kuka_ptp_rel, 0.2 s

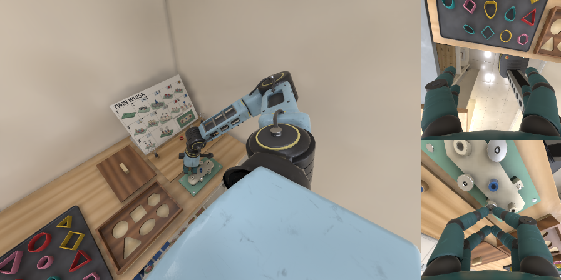R joints 66 79 -105 122 -119 49 100, 362 -284 70, 17 14 -98, -67 74 -1, 5, tips 18 -10 130, 19 10 130, -19 6 129, -19 -6 129. L joints -46 80 55 132 90 -100 125, 326 364 288, 0 0 -100, 0 -100 0, 112, tips 19 66 131, 19 -66 131, -19 -66 131, -19 66 131. Torso joints 874. Base. Head -56 51. Camera 93 -62 689, 35 -53 -77, -83 -56 0

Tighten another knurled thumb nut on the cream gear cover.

R: PTP_REL {A1 -1.48, A2 -0.97, A3 1.22, A4 1.01, A5 -5.65, A6 3.67, A7 23.43}
R: GRIP(0.0)
